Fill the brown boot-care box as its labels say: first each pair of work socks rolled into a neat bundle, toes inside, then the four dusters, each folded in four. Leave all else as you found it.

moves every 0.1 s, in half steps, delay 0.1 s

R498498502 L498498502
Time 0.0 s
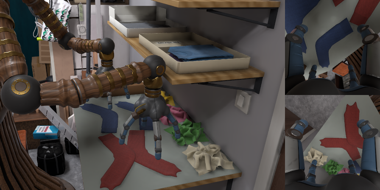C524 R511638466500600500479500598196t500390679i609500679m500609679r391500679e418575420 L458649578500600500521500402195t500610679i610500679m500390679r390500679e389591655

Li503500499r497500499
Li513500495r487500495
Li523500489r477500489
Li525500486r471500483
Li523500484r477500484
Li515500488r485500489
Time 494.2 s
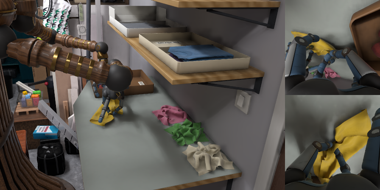C524 R462681598493600503407493536008t500487680i645500658m500514681r354500657e478589494 L451668640515591462448540575000t500500672i569498683m500482676r354500658e346597710

Rt500522485i496500504m500467477r503500503
Rt500528480i492500507m500458467r506500505
Rt500527480i491500507r508500506
Ri492500506r508500506
Ri492500506r508500506
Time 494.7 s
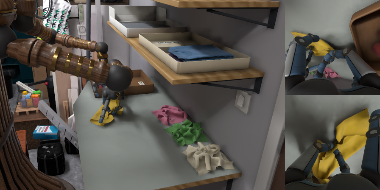C524 R462681598493600503407493536000t500491678i637500665m499510679r361500662e478589494 L451668640515591462448540575000t500500672i569498683m500482676r354500658e346597710

Ri492500505r508500505
Ri492500505r508500505
Ri495500503r508500505
Ri494500503r506500504
Ri494500503r506500504
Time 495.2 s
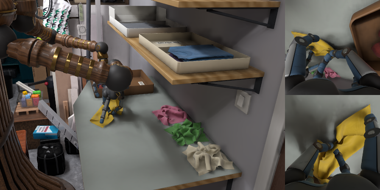C524 R462681598493600503407493536000t500491678i627500672m499510679r372500670e478589494 L451668640515591462448540575000t500500672i569498683m500482676r354500658e346597710

Rr506500504
R499496496i495500502r507500504 L499496496500498502500
R497484491503504496500i495500502r507500504 L498488488499490506500
R496474485505506495500i495500502r506500503 L497482479499482510500
R494470483505508495500 L496478475498478512500
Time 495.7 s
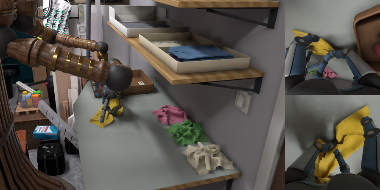C524 R461679597495600504408494538000t500491678i618500676m499510679r381500676e478588493 L451667638514591462442539572000t500500672i569498683m500482676r354500658e347597710

R494468483505508495500i498500501 L494476475498478512500e522492501
R494468483505508495500 L494476473498478512500
R497468481505508495500 L494474473498478512500
R495466481505508495500 L494472473498476512500
R495466479507508495500 L494470473498474512500
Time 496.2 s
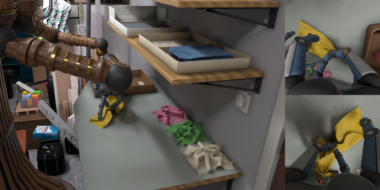C524 R461670593501600509410497544000t500491678i616500677m499510679r384500677e479586485 L449660632512592464424532556000t500500672i569498683m500482676r354500658e351595711

R493466479507506497500 L494468471497474510500
R493464477508506501500e501484464 L495464467495472509500
R494462475508506501500e500486460 L493462467497470510500
R496462473508506501500e496492457 L491460466497470510500
R494462473508506501500 L491456464495470509500
